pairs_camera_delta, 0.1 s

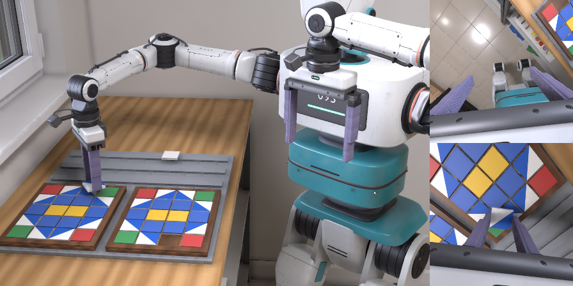R -320 101 1544, 1 91 42, -48 -36 80, 47. L 212 5 1202, 2 91 41, -73 -27 63, 128. Base. Camera 787, -2 -91 -41

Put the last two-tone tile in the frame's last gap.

R: position x=+38 y=+15 z=-35 rotation rx=-0.4 ry=-8.0 rz=-4.1 grip=-5 | L: position x=+0 y=+0 z=+0
